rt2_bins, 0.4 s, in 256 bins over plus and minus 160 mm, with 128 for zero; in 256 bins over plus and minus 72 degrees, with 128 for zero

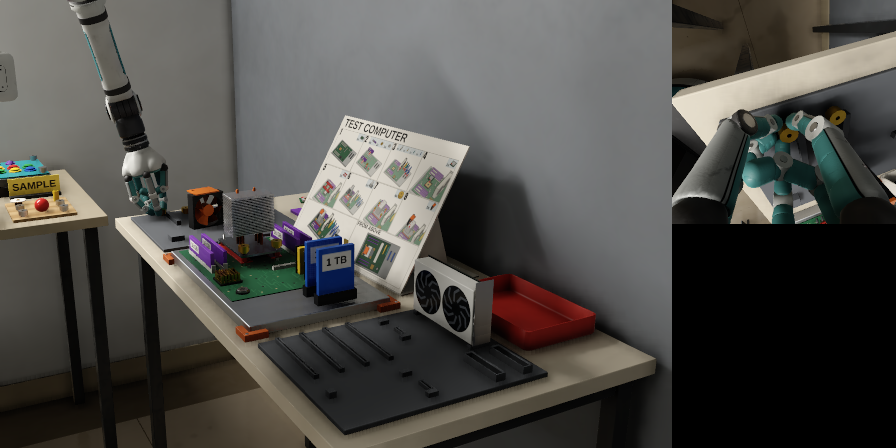R 560 258 31, 20 -17 -97, 24 -95 21, 21, tips 0 -16 147, 16 -5 150, -13 -17 93, -11 13 150, -16 -5 147. Base. Camera -214 -1485 555, 58 76 -29, 80 -60 0

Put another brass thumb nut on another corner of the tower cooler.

0 127 113 180 128 128 125 246 128 128 128 128 128 128 128 128 128 128 128 128 128 128 128 128 128 128
